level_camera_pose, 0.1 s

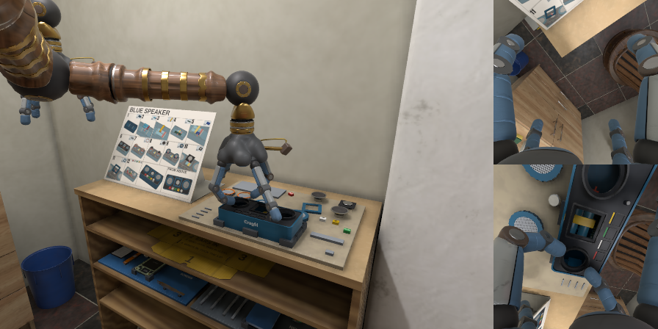R -8 306 680, 1 100 -1, -85 0 -52, 48, tips 0 -34 163, 144 0 160, 0 34 164, -146 0 158. L -567 112 874, 0 100 0, 95 0 -30, 195, tips 0 110 179, 110 0 179, 0 -110 179, -110 0 179. Camera 373, 0 29 96, 100 -1 0
R498577420501600499415500448048t500500500i500500500m500500500r500500500 L358528469500600500595500470195t500500500i500500500m500500500r500500500

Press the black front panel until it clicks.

R496577421500600500407500462050t500500501i502500498m500501501r500500499 L358528468
